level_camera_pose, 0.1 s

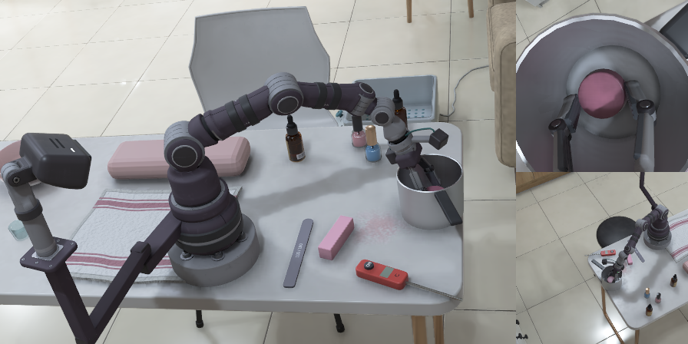R 165 861 1125, 38 92 -8, -40 8 -91, 44. Camera 908, -11 56 82, 98 19 0
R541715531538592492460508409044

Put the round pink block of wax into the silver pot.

R541720532538592492460508409032
